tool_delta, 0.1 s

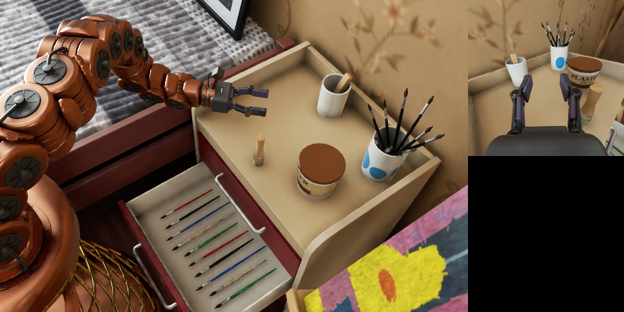R 86 896 782, 99 3 -13, -13 2 -99, 51. Camera 1369, 1 83 56, 100 -1 0

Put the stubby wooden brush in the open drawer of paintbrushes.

R478542470483502499500
